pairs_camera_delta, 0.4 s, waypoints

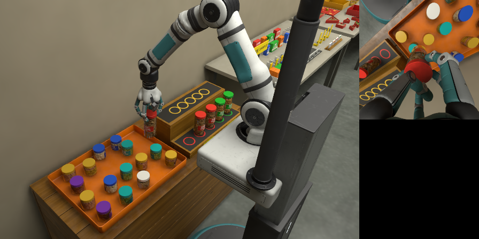R -135 -23 1399, -4 79 61, -77 -41 48, 48, tips 0 28 100, 34 -12 149, 21 27 147, -20 27 147, -34 -11 149. Base. Camera 1141, 4 -79 -61

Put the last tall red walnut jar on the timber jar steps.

position x=+95 y=-35 z=+46 rotation rx=+1.4 ry=-27.1 rz=-21.1 grip=-15 thumb thumb_x=+0 thumb_y=+0 thumb_z=+1 index index_x=-18 index_y=+4 index_z=-7 middle middle_x=-3 middle_y=-3 middle_z=-1 ring ring_x=+3 ring_y=-4 ring_z=-2 little little_x=+19 little_y=+3 little_z=-7 | base forward=+0 left=+0 turn_left=+0.0
